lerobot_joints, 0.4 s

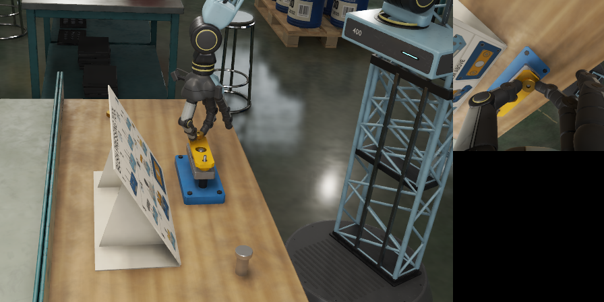R joints 1 50 -11 107 22 25 134, 680 -104 132, 0 1 -100, -95 -31 0, 23, tips 0 -24 175, 30 99 175, 0 22 177, -30 99 175. Torso joints 702. Camera 1528 1166 928, -52 -70 -49, -83 56 9
{"j1.pos": 0.8, "j2.pos": 50.0, "j3.pos": -11.3, "j4.pos": 107.2, "j5.pos": 21.8, "j6.pos": 25.1, "j7.pos": 134.0, "grip.pos": 15, "thumb_x.pos": 0.0, "thumb_y.pos": -24.3, "thumb_z.pos": 174.9, "index_x.pos": 30.3, "index_y.pos": 99.5, "index_z.pos": 174.8, "middle_x.pos": 0.0, "middle_y.pos": 21.7, "middle_z.pos": 177.4, "ring_x.pos": -30.3, "ring_y.pos": 99.4, "ring_z.pos": 174.9, "t1.pos": 702.2}

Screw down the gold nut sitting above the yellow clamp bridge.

{"j1.pos": -0.9, "j2.pos": 50.0, "j3.pos": -13.2, "j4.pos": 107.6, "j5.pos": 24.4, "j6.pos": 25.1, "j7.pos": 138.9, "grip.pos": 5, "thumb_x.pos": 0.0, "thumb_y.pos": -6.8, "thumb_z.pos": 168.1, "index_x.pos": 30.3, "index_y.pos": 99.3, "index_z.pos": 175.0, "middle_x.pos": 0.0, "middle_y.pos": -6.4, "middle_z.pos": 165.4, "ring_x.pos": -30.3, "ring_y.pos": 99.1, "ring_z.pos": 175.0, "t1.pos": 702.3}
